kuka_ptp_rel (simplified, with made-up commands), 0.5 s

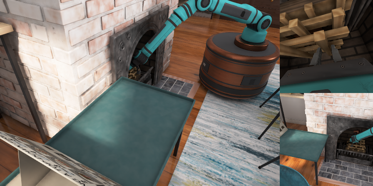R joints 122 68 69 -79 31 112, -614 -871 285, -69 -17 -71, 23 -97 0, 32. Base. Camera 370 -1839 1100, -51 62 -60, 75 66 3

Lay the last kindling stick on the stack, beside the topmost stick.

PTP_REL {A1 -0.85, A2 -2.88, A3 3.69, A4 -0.91, A5 0.42, A6 1.78}
